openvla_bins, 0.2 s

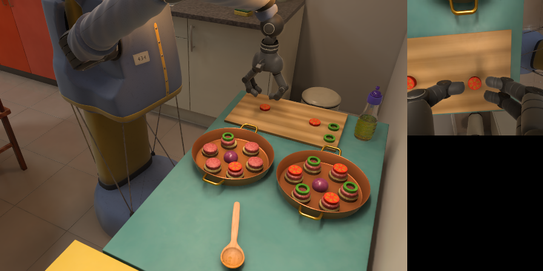R 223 -146 1310, 0 81 58, -82 -34 47, 37, tips 0 -31 158, 15 28 160, -15 28 160. Base. Camera 729, 0 -81 -59

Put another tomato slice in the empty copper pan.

135 133 144 128 135 134 61 128 128 128 128 128 128 128 128 128 128 128 128
